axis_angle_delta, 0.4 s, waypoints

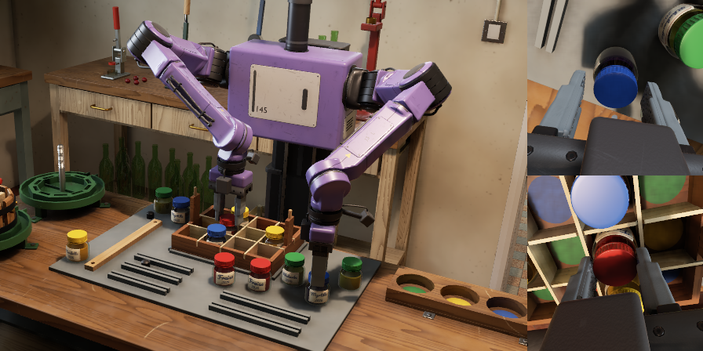R 431 -10 86, 0 0 -100, -4 -100 0, 43. L 576 268 79, 0 0 -100, -98 -22 0, 60. Base. Camera 1813 606 789, -87 -34 -36, -38 92 6

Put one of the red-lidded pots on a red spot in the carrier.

right position: -0.1 0.0 -0.5; rotation: 0.54 -0.79 0.29 0.1; gripper: 5.3
left position: 0.0 0.0 -0.7; rotation: -0.34 -0.91 -0.25 0.2; gripper: 2.0
base: 0.0 0.0 0.0
